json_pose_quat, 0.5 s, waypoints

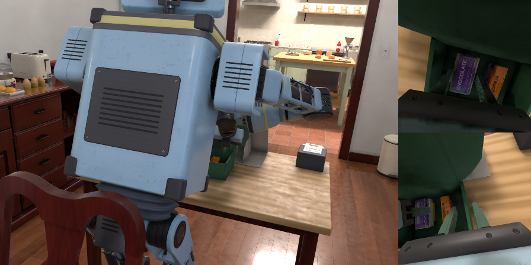R 403 -138 114, 58 3 -81, 3 -100 -1, 36. L 428 18 64, 17 1 -99, 4 -100 0, 53. Base. Camera -888 -442 619, 90 31 -32, 34 -94 5
{"right": {"position": [0.403, -0.138, 0.114], "rotation": [0.009, -0.952, -0.015, -0.306], "gripper": 0.036}, "left": {"position": [0.428, 0.018, 0.064], "rotation": [0.004, -0.996, -0.018, -0.085], "gripper": 0.053}, "base": [0.000, 0.000, 0.000]}

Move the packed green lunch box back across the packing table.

{"left": {"position": [0.428, 0.018, 0.111]}}
